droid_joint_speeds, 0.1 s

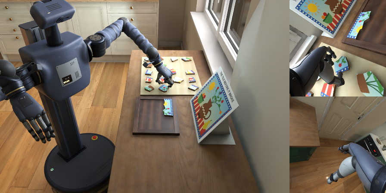R joints 110 78 -70 125 -91 95 -134, 420 -321 313, 0 0 -100, 100 0 0, 96, tips 15 -12 123, 21 106 124, 4 106 125, -13 107 122, -28 104 102. L joints 83 110 -102 124 62 -39 31, 370 484 33, 0 0 -100, -99 -10 0, 33, tips 16 -14 109, 16 -80 110, 6 -44 74, -10 -40 66, -21 -40 59. Torso joints 594. Base. Camera 1071 -532 891, -51 60 -61, 77 64 -1

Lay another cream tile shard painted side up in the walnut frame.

[0.00, 0.01, 0.00, 0.01, 0.00, 0.00, 0.00, 0.00, 0.000, 0.000, 0.000, 0.000, 0.000, 0.000, 0.000, 0.000, 0.000, 0.000, 0.000, 0.000, 0.000, 0.000, 0.000, -0.04, -0.01, -0.10, -0.02, -0.13, 0.11, 0.09, 0.65, 0.000, 0.000, 0.000, 0.000, 0.000, 0.000, 0.000, 0.000, 0.000, 0.000, 0.000, 0.000, 0.000, 0.000, 0.000, 0.000, 0.000, 0.000, 0.00]
